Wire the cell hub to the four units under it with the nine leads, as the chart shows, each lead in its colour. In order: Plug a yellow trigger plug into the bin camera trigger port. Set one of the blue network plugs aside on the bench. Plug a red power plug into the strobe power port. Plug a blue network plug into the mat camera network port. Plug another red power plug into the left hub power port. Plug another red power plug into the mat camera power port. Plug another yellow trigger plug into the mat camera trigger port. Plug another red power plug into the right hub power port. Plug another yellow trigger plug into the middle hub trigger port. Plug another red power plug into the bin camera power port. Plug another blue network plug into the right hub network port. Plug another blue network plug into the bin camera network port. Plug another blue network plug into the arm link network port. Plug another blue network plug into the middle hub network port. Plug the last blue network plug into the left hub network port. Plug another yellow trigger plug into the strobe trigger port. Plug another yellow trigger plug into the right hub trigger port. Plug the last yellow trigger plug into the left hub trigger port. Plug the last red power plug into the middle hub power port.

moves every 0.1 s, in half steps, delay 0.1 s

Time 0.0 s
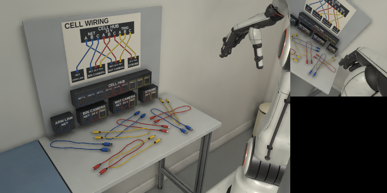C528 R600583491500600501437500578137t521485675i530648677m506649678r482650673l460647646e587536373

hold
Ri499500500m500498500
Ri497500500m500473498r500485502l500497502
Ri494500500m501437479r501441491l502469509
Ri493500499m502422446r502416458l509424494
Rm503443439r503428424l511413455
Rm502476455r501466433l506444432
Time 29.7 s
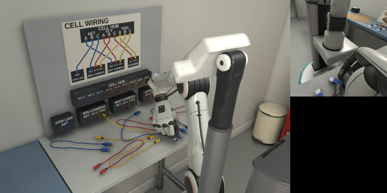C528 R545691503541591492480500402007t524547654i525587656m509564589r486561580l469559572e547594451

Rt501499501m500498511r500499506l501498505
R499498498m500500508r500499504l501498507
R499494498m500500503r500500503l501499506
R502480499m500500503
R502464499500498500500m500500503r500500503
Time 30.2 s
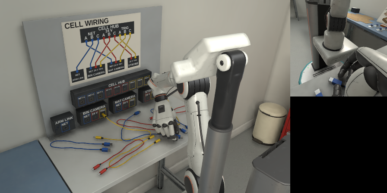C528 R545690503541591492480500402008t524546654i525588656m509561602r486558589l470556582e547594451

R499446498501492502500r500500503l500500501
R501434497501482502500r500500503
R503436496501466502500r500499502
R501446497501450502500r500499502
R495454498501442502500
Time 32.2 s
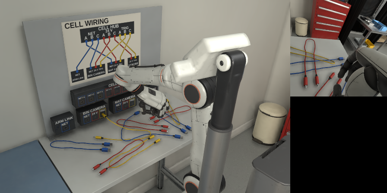C528 R514669520498598522600500507008t524546654i525588656m509561605r486557594l469556584e550586423

R458498528495440507500
R460496527495440507500
R460498527495442507500
R460498527496442509500
R460498527496442509500
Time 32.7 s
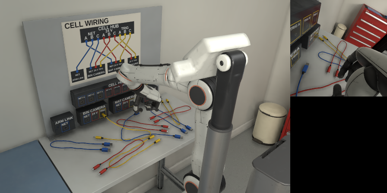C528 R501669527484598508578507562008t524546654i525588656m509561605r486557594l469556584e553585420

R459496530496442509500
R457496529495442507500
R458498528495442507500
R460502527495442507500
R465508525495442507500
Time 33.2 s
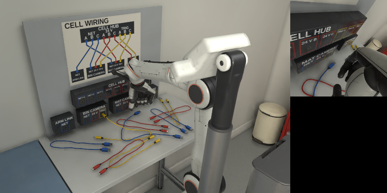C528 R489669534481598490532515593008t524546654i525588656m509561605r486557594l469556584e552586424

R480524517496442505500
R496544509497446504500
R501564502499462503500
R503572501501482502500
R504564500
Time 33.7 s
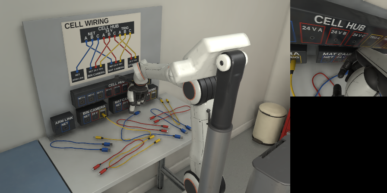C528 R485680537488597479487520597008t524546654i525588656m509561605r486557594l469556584e549587431

R504548498
R504530498
R504520498
R512512494
R521504489
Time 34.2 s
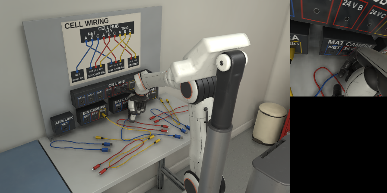C528 R485691537487597479487519597008t524546654i525588656m509561605r486557594l469556584e549587432

R532502484i499500501
R539502480498500501500
R543502478
R544502477
R546502476
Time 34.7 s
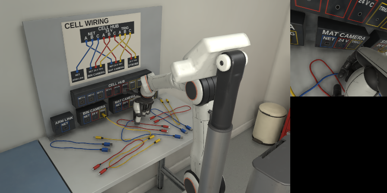C528 R494691532487597480486518597008t524546654i525588657m509561605r486557594l469556584e553586426

R543500478
R527490486
R511478495
R502456499
R500446500
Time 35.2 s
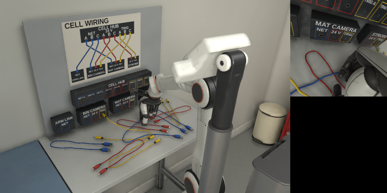C528 R501688529487597480487519597008t524546654i525588657m509561605r486557594l469556584e556585420

R500460500
hold
hold
hold
hold
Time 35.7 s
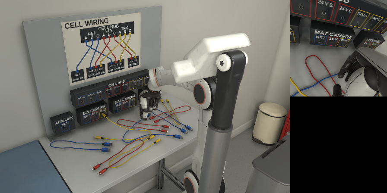C528 R501681529487597479487519597008t524546654i525588657m509561605r486557594l469556584e556585419

hold
R505520513
R507540528
R507542521
R504530507
R502520499
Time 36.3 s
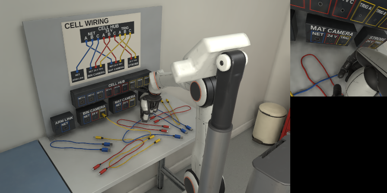C528 R502689533487597478486520597008t524546654i525588657m509561605r486557594l469556584e554585425

R499514498
R491506496
R478504493
R464504491
R457502491
